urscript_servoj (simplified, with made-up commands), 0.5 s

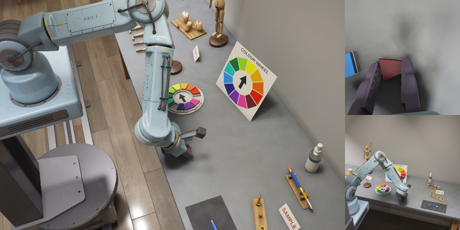R joints 10 76 -51 113 -36 -78 -110, 462 -334 671, 50 -3 -86, -6 -100 0, 29. Torso joints 467. Camera 271 -939 1576, 16 64 -75, 95 -32 -7
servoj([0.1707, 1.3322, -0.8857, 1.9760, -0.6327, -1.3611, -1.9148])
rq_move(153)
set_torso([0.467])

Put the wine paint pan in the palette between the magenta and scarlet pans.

servoj([0.1213, 1.2710, -0.9056, 2.0285, -0.6536, -1.3145, -1.8656])
rq_move(170)
